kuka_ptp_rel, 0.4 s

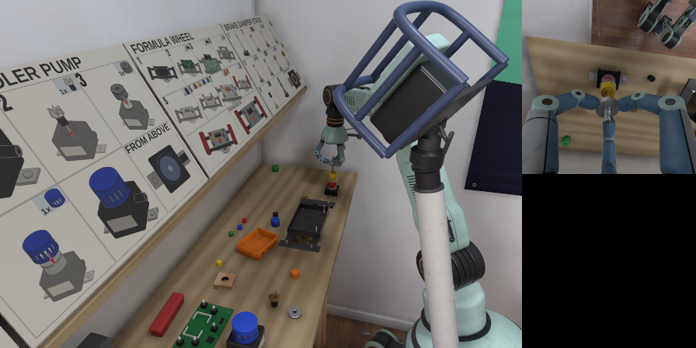R joints 30 10 75 8 82 -119, 464 -224 118, 1 0 -100, 3 100 0, 28, tips 0 -24 131, 18 10 129, -18 11 130. Torso joints 27. Base. Camera -172 880 691, 60 -67 -43, -76 -65 -4

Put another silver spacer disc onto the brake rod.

PTP_REL {A1 -0.45, A2 0.06, A3 0.31, A4 -0.11, A5 -0.42, A6 0.40}
GRIP(12.7)
